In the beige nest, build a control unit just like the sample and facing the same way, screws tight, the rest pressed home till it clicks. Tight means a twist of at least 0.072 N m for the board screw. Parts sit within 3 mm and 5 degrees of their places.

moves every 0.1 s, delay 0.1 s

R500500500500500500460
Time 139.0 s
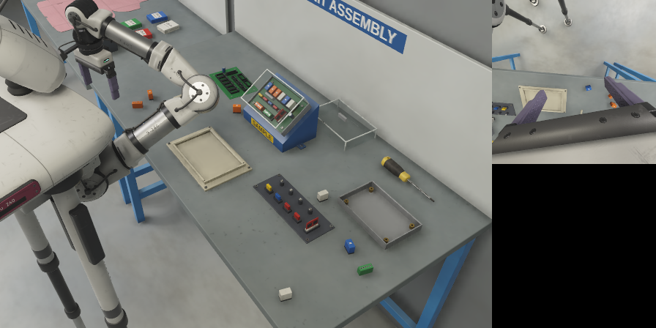C543 R393694540499600500421499562110e468676507

R505498504500501500460e501496493
R513495510500504500460e502490483
R526497519501508499460e505494480
R539502528502512499460e508502481
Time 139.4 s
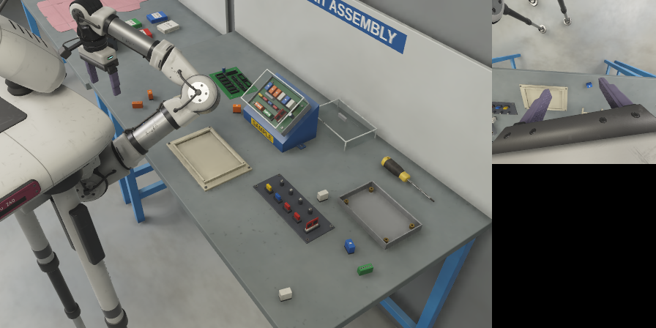C543 R397693543499600500424500565083e468674504

R550508527502515498460e510499469
R558512518501517498460e512502462
R561513503502517498464e513506455
R562515491502517498500e510504446
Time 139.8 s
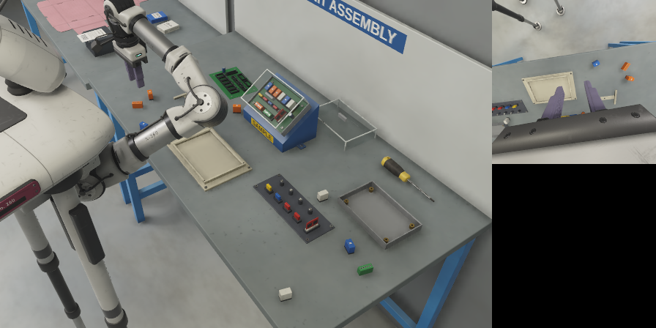C543 R419696552502600502440500580031e472674492

R561515482502517497500e507506444
R558515476501517497500e500501442
R557515473501517497500e497502444
R556514471501517497500e497509450
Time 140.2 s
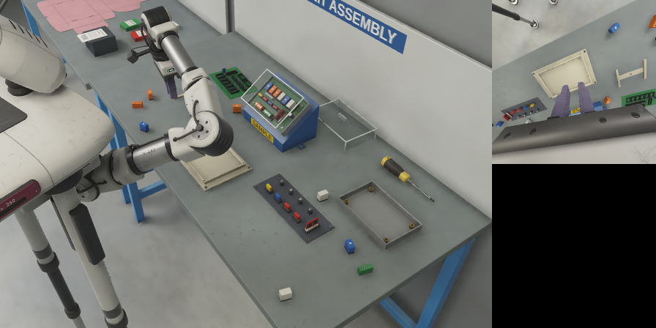C543 R445703544506600503463499593017e476677468

R555514470500517498500e494508454
R555514469500517498500e487499455
R555514469500517497500e487500460
R554514469500517497500
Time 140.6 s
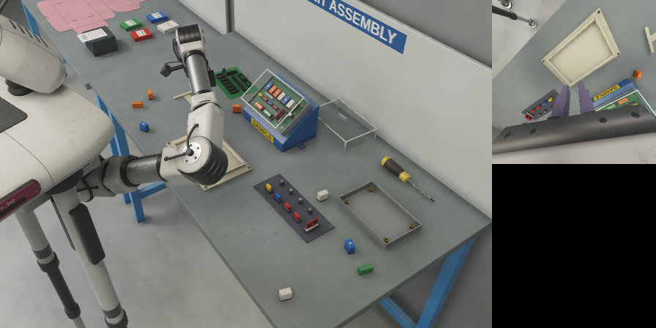C543 R469709532509600502488500599017e473679447

R554515470500517497500
R555515469500517497500
R555514469500517497500
R555514469499517497500
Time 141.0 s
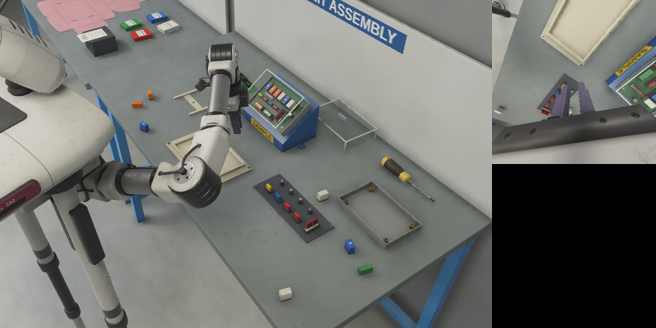C543 R493716518513599499513499599017e470683435

R554515470499517497500
R554515470499517497500
R555514469499517497500
R555514470499517497500
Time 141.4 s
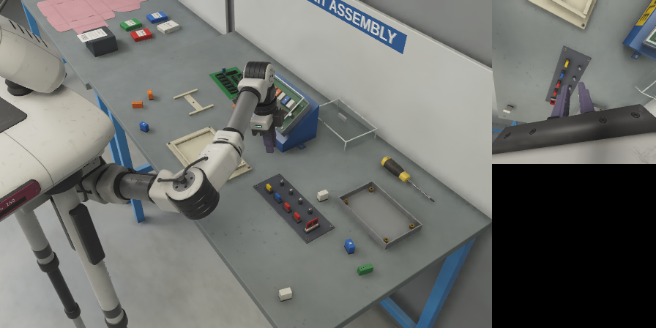C543 R517722505515599494538500593017e469687430

R555515470499517497500
R555515470498517497500
R555514470498517497500
R555514471498516497500
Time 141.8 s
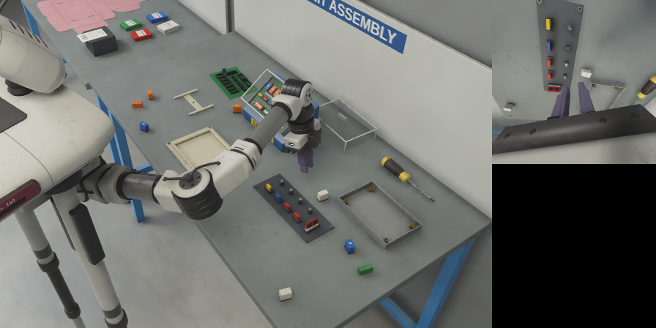C543 R541728491516598488560500580017e471689432

R554516471498516497500
R553519471498517498500
R547523473498516498500
R539526478498513498500
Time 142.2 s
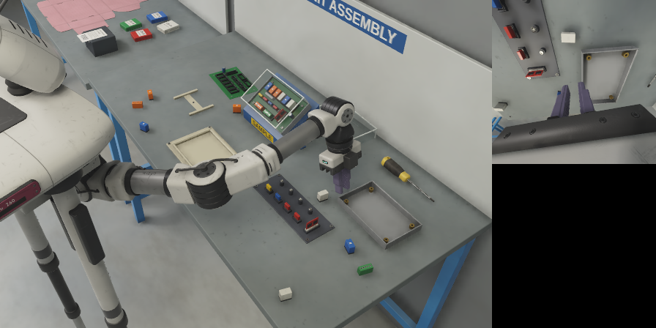C543 R564736478514597481578501562017e476693443

R527524485499509498500
R514517493499505498500
R505510499
R502503501
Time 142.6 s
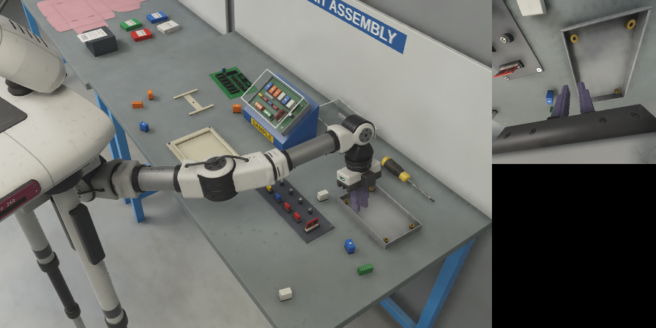C543 R573745471513597478585500552017e481699454

R501501501
hold
hold
R501501500
R503507499500501500500
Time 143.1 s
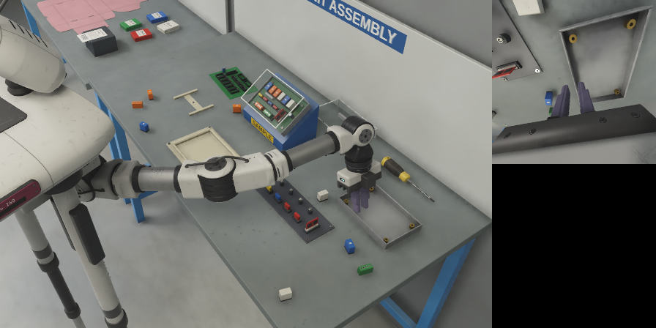C543 R573745472514597478585500553017e481699454

R505514497
R506518496500501500500
R505518495
R504516496
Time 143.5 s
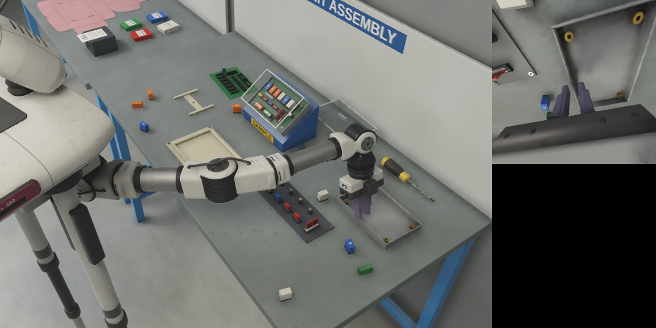C543 R576751470513597478586500551017e481702456

R502514497
R501509498
R501504499
hold
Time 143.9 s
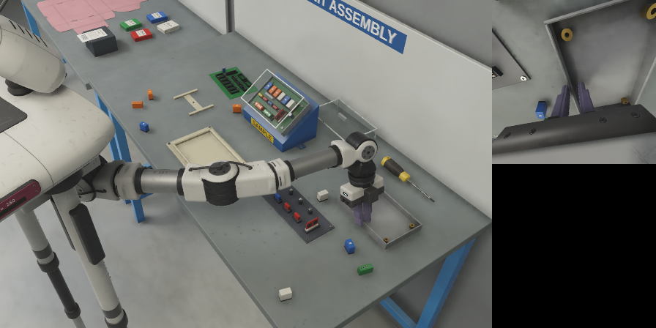C543 R576756469514597478586500551017e482705456

hold
hold
R500500500500500500483
hold
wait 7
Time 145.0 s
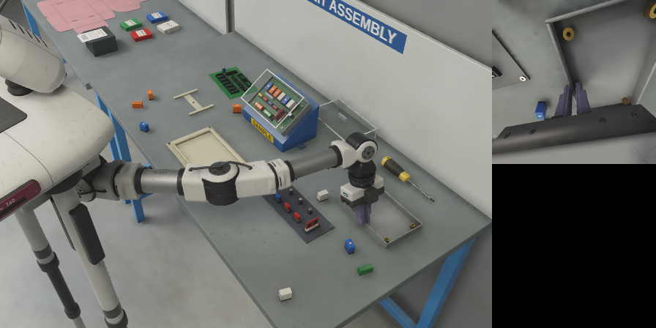C543 R577756469514597478586500551003e482705456

hold
R500498500
R500494500
R499484501
R496472502
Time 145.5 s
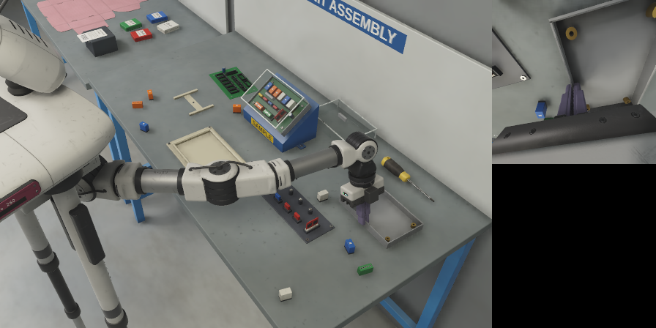C543 R577756469513597478586500551002e482705457

R488461507
R475455515
R463456522
R453463527
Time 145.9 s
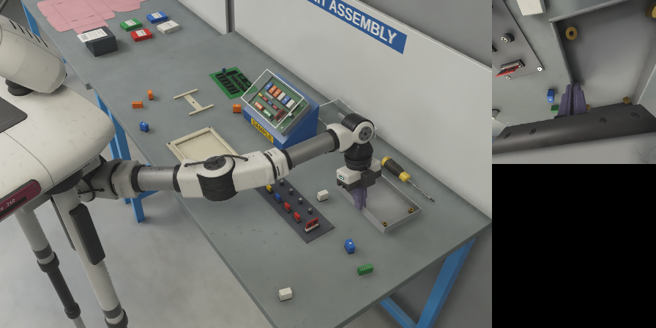C543 R571741472514596478586500551002e480696452

R447472530501500501500e487485472
R445479532
R444485533
R442488534500499501500
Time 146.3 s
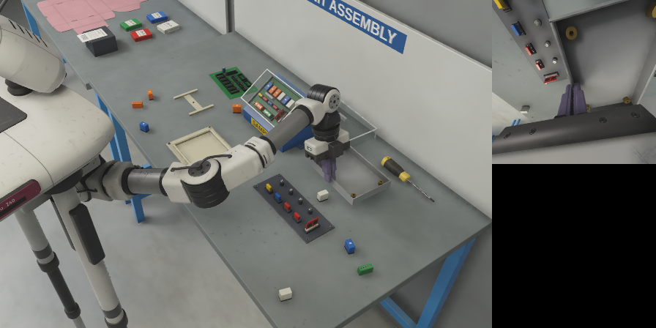C543 R550728485514597478586500552002e474689440

R442491534
R442493535e493486496
R442495534501500500500e491478500
R441496535e493480504
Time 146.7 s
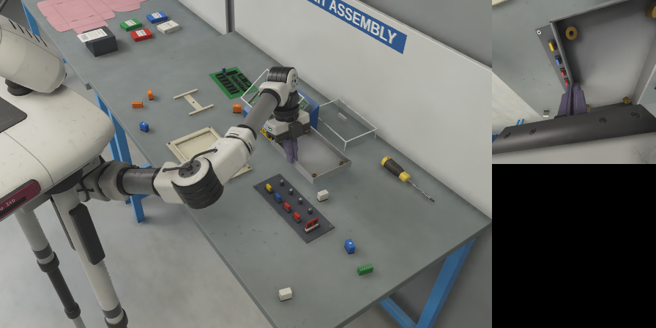C543 R525724499514596478585500553002e470683436

R441496535
R442495535
R442496535500499501500
R441497535e506493523
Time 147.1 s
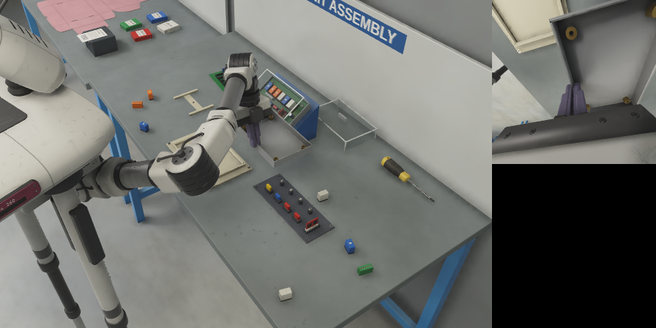C543 R500722513514597478585500553002e469676439

R442498535e508496527
R442500535
R442504535501499500500
R442508534
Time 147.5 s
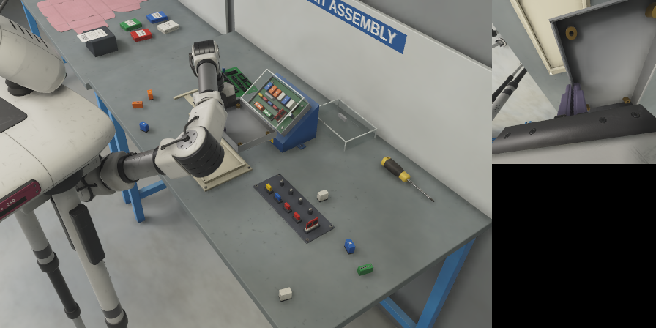C543 R475721528514596477584501554002e471673451

R444515533e506497543
R447524532e508506547
R455534527
R468541519501499501500
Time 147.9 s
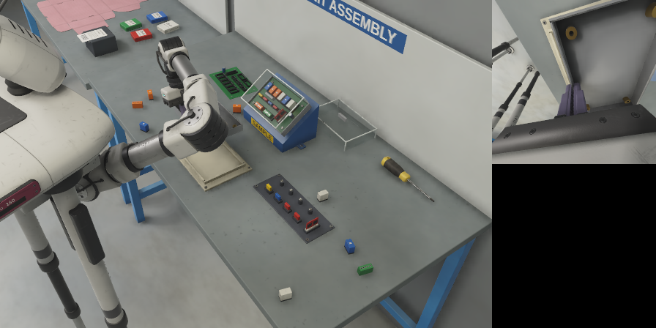C543 R451728541514596478584500554002e473671469

R481537511
R491525505
R497513502
hold
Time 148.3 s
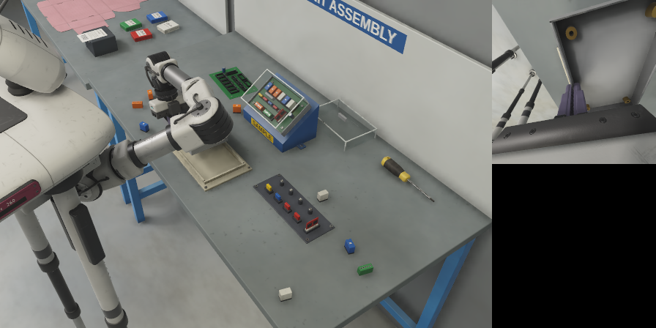C543 R441742547513597478584501555002e475676480

R500501501
hold
hold
hold
R506500491
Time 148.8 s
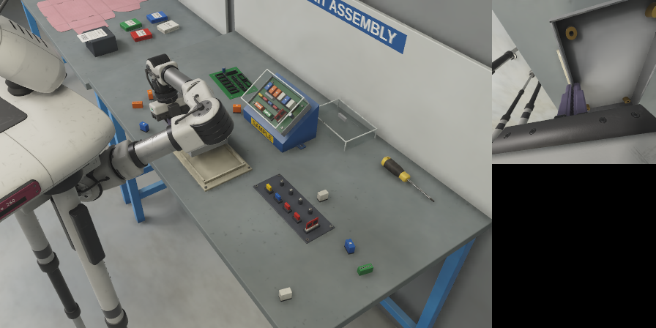C543 R441744547513597478584501555002e475677480

R513500481500501500500
R519501472499501501500
R522504469499501501500
R518510474499501500500
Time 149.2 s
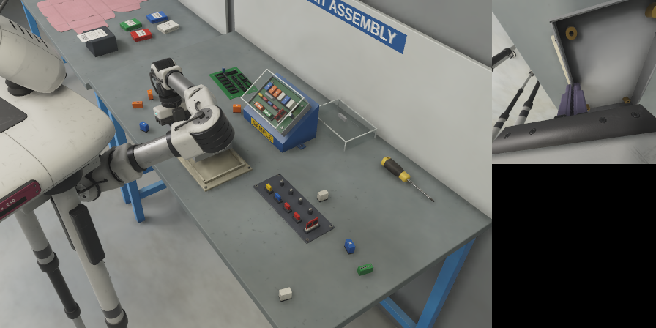C543 R446744540512597478584502554002e476678471

R512514482499501500500
R506513491
R502509497
R500507500
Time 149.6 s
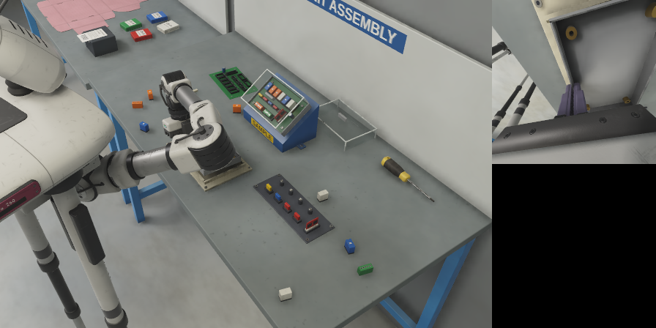C543 R452750532511597477585503553002e477681461

R500507501
R500506500
R500506500
hold
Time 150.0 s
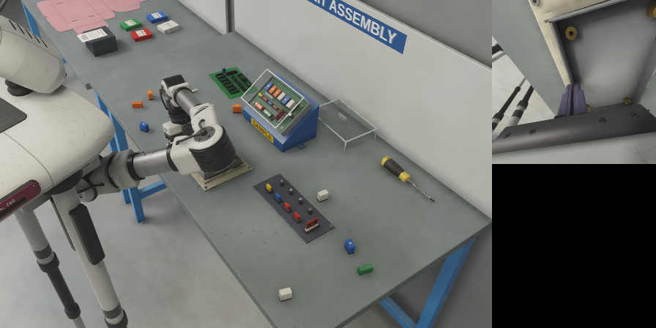C543 R452752532512597477584502554002e477682462

hold
hold
R500501501
R500500501498501500514
R500500501499501500509
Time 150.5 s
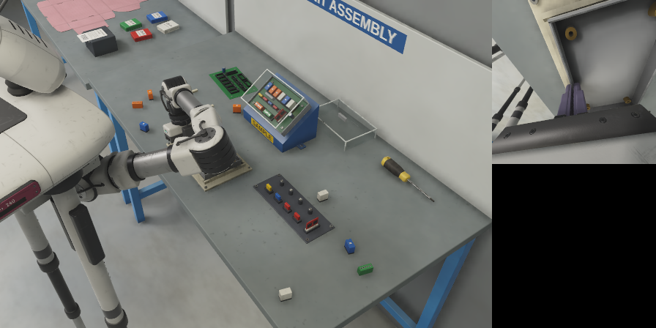C543 R452753532512597478584502554002e477683461

hold
R500500500499500500500
R500499500
R500493500
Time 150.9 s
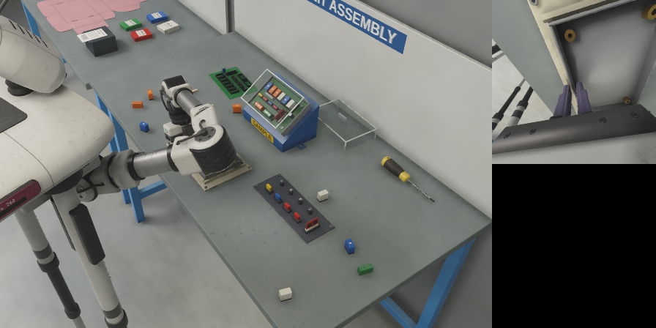C543 R452753532512597477584503554011e477683462

R500486500
R500482499
R500482500
R500487500
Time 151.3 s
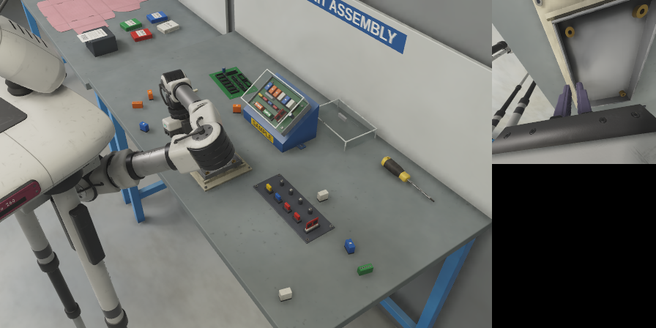C543 R452747532512597477584503553011e476680461

R500493500
hold
hold
hold
B502501496
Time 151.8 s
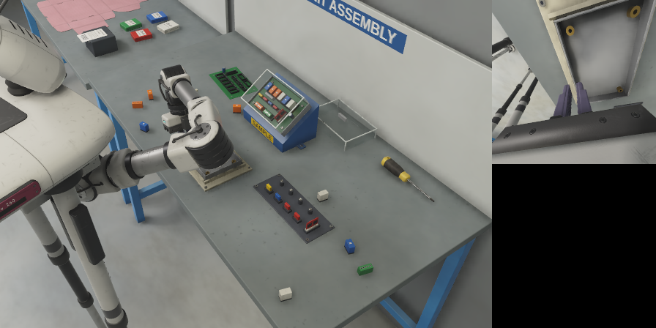C543 R452744532512597477584503554011e476679461

B508503483
B517507466
B525510451
B530511441
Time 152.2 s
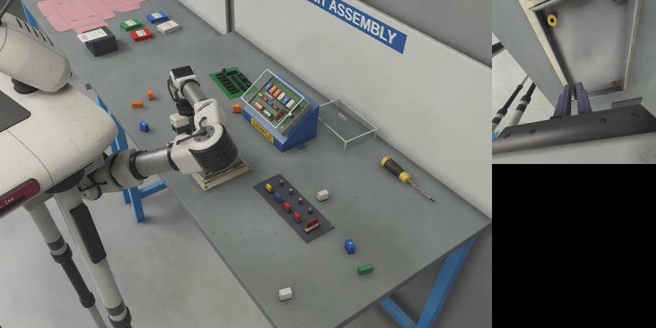C543 R460744530510597476588503548011e478679458

B531511437
B530511439
B526510447
B520508461
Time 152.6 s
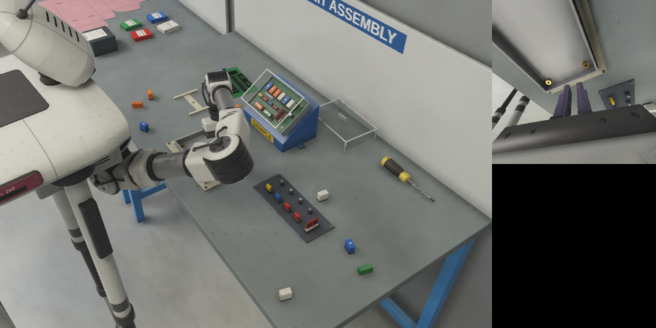C543 R483744522505597475595503531011e487679449

B511504477
hold
hold
hold
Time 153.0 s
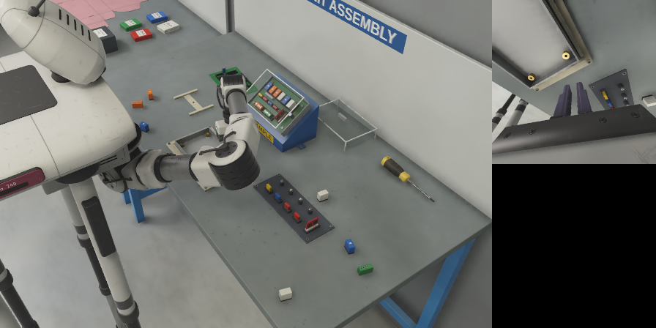C543 R490744519504597474597503525011e490679444

hold
hold
hold
R500490506501500500540
R499481515502499500540
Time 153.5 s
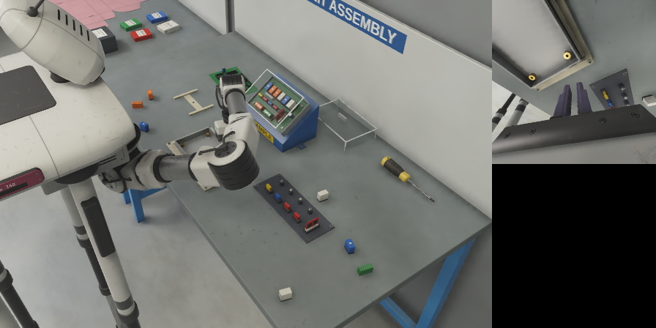C543 R489744519504597474597503525011e490679444

R499477533504498501540
R498478550506497502540
R497482561506497502539
R496486564507497501500
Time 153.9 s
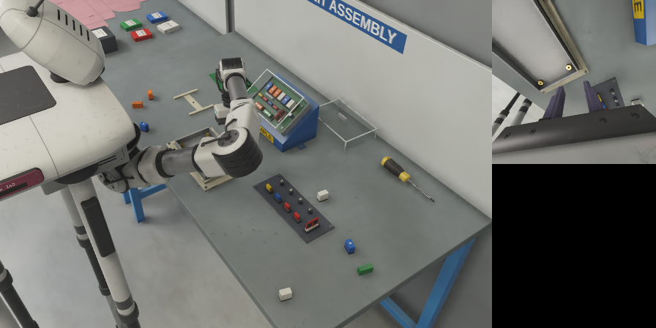C543 R489735532503598480596503528043e493676454

R496488565507497501500e515512553
R497488566507497501500e514518554
R497489566507497502500
R497489565507497502500
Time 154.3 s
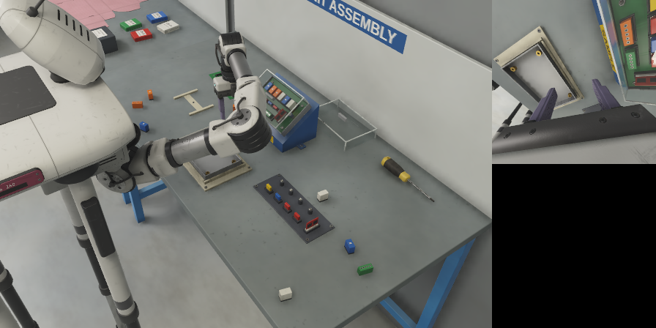C543 R487729560501599489595502532067e499679477

R497489565507497501500
R497490566508497501500
R497491567508497502500
R497494567507497502500
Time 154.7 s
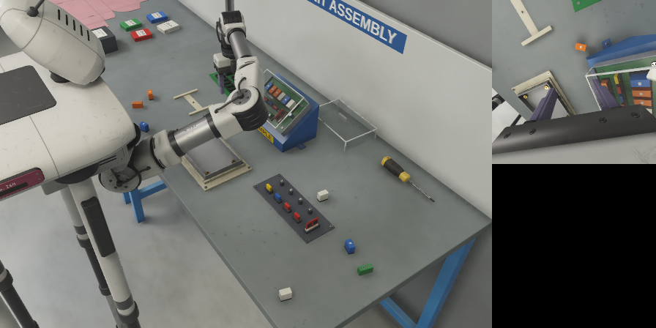C543 R485724588498600499593502537067e497681500

R496498567507497502500
R497503566508497501500
R497510565508497501500
R497518563507497502500
